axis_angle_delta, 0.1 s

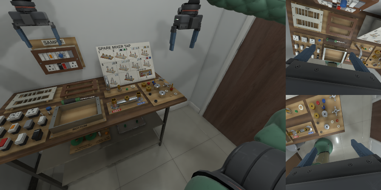R 558 -420 1167, 0 0 -100, 0 -100 0, 110. L 827 185 1176, 0 0 -100, 0 -100 0, 110. Base. Head -23 38. Camera 139 -37 1294, 72 -31 -62, -39 -92 0

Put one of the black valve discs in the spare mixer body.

right position: 1.7 4.4 -1.1; rotation: -0.81 -0.14 0.56 0.1
left position: 0.1 0.0 0.0; rotation: -0.89 -0.45 -0.06 0.1
base: 0.0 0.0 0.0
